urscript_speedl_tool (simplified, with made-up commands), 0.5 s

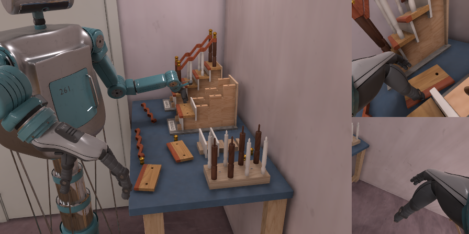R -158 340 441, 6 100 0, 99 -6 -13, 96, tips 15 -12 123, 21 106 124, 4 106 125. L 33 650 1590, 29 96 3, -1 3 -100, 85, tips 15 3 125, 21 -97 125, 4 -97 125. Base. Camera 1597, -2 42 91, 100 4 0

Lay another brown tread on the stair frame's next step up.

right: speedl(in_tool([0.000, 0.000, 0.000, 0.00, 0.00, 0.00]), a=5)
right: rq_move(0)
right: set_thumb([0.000, 0.000, 0.000])
right: set_index([0.000, 0.000, 0.000])
right: set_middle([0.000, 0.000, 0.000])
left: speedl(in_tool([-0.001, -0.002, 0.025, 0.00, 0.00, 0.00]), a=5)
left: rq_move(29)
left: set_thumb([0.000, 0.000, 0.000])
left: set_index([0.000, 0.000, 0.000])
left: set_middle([0.000, 0.000, 0.000])
set_base([0.000, 0.000, 0.000])
